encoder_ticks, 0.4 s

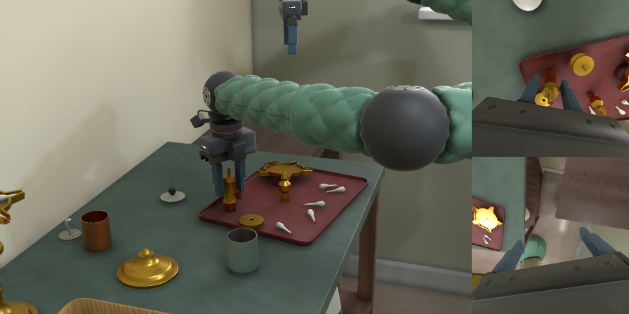R joints 111 74 -96 110 -80 101 -143, 665 -496 1079, 0 0 -100, 0 -100 0, 110. L joints 94 20 -99 86 -86 82 8, 840 -48 878, 0 0 -100, -85 -53 0, 41. Torso joints 579. Camera 839 1219 1457, -1 -93 -37, -100 3 -4
3312,2895,956,3304,1138,3199,417,110,3117,2273,918,3024,1072,2978,2135,41,579

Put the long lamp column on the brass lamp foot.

3312,2895,956,3304,1138,3199,417,110,3117,2273,918,3024,1072,2978,2135,1,579
